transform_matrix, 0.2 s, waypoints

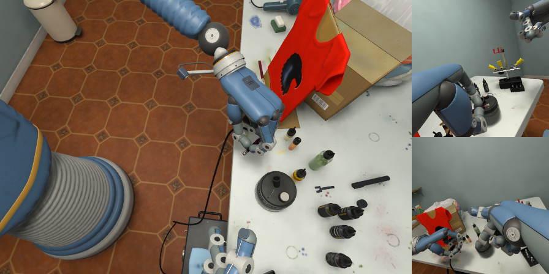R 809 -108 306, -3 82 -57, 100 5 2, 0, tips 98 133 144, 31 83 200, 10 70 120, -18 65 106. L 900 142 145, 14 -48 -87, -76 50 -40, 0, tips 29 -60 175, 33 -87 178, 11 -72 102, -19 -69 90. Camera 817 -107 748, -8 41 -91, 99 12 -3
right matrix: -0.046 0.999 -0.026 0.809 0.572 0.048 0.819 -0.108 0.819 0.023 -0.574 0.306; gripper: 0.000; thumb: 0.098 0.133 0.144; index: 0.031 0.083 0.200; middle: 0.010 0.070 0.120; ring: -0.018 0.065 0.106
left matrix: -0.630 -0.764 0.137 0.900 -0.717 0.504 -0.482 0.142 0.299 -0.402 -0.866 0.145; gripper: 0.000; thumb: 0.029 -0.060 0.175; index: 0.033 -0.087 0.178; middle: 0.011 -0.072 0.102; ring: -0.019 -0.069 0.090

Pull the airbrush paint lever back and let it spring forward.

right matrix: -0.046 0.999 -0.026 0.810 0.572 0.048 0.819 -0.108 0.819 0.023 -0.573 0.307; thumb: 0.048 0.073 0.129; index: 0.026 0.081 0.198; ring: -0.018 0.065 0.107
left matrix: -0.444 -0.896 0.018 0.943 -0.873 0.429 -0.233 0.156 0.201 -0.119 -0.972 0.102; thumb: 0.030 -0.075 0.167; index: 0.036 -0.074 0.169; middle: 0.011 -0.071 0.102; ring: -0.019 -0.068 0.091
